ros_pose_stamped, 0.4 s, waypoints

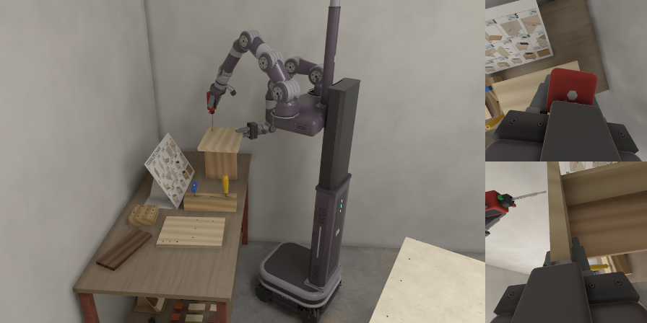R 468 9 1030, 47 88 -1, 1 -1 -100, 22. L 590 81 1209, 42 1 -91, 4 -100 1, 46. Base. Camera -752 1712 1908, 51 -73 -45, -82 -57 0
right_pose: {position: {x: 0.4676, y: 0.0095, z: 1.0302}, orientation: {x: -0.690, y: 0.167, z: -0.175, w: 0.682}}
right_gripper: {position: 0.0224}
left_pose: {position: {x: 0.5902, y: 0.0806, z: 1.2087}, orientation: {x: 0.976, y: 0.021, z: 0.216, w: 0.001}}
left_gripper: {position: 0.0457}
base: {forward: 0.0000, left: 0.0000, turn_left: 0.000}

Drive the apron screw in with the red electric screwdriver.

right_pose: {position: {x: 0.4673, y: 0.0088, z: 1.0320}, orientation: {x: -0.686, y: 0.170, z: -0.179, w: 0.684}}
right_gripper: {position: 0.0000}
left_pose: {position: {x: 0.5914, y: 0.0809, z: 1.2067}, orientation: {x: 0.976, y: 0.021, z: 0.217, w: 0.001}}
left_gripper: {position: 0.0358}
base: {forward: -0.0001, left: 0.0000, turn_left: 0.000}
